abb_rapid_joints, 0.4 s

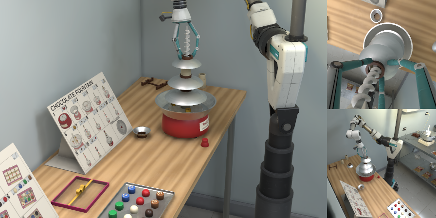R joints -11 128 18 111 -42 78 -25, 384 -245 350, -8 21 -98, -63 -77 -11, 47, tips 0 -34 199, 20 12 198, -29 17 200. Torso joints 388. Base. Camera 684 1887 1078, -9 -91 -42, -100 10 0
MoveAbsJ [-11.4,128.1,18.0,111.0,-41.6,78.0,-25.5], vmax, fine, tool0;
g_MoveTo 47.5;
Set_thumb [0.0,-33.6,199.2];
Set_index [20.3,11.7,198.1];
Set_middle [-28.6,17.5,199.5];
Set_torso [388.3];
Set_base [0.0,0.0,0.0];

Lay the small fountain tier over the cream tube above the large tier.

MoveAbsJ [-10.8,127.4,17.5,111.1,-42.0,78.5,-25.7], vmax, fine, tool0;
g_MoveTo 32.1;
Set_thumb [0.0,-25.6,197.5];
Set_index [19.9,11.3,198.0];
Set_middle [-21.1,7.0,197.3];
Set_base [0.0,-0.2,0.0];
